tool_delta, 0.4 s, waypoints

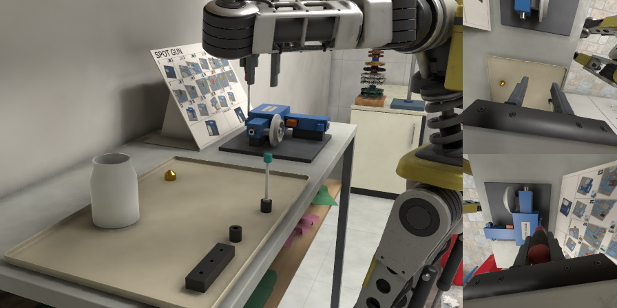R 51 161 1316, 1 100 -2, -99 1 15, 29. L 71 167 1048, 0 100 0, 89 0 -47, 46. Base. Camera 391, 0 31 95, 100 -1 0

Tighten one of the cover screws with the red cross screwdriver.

R499500504501499407490 L500500500 B500500500
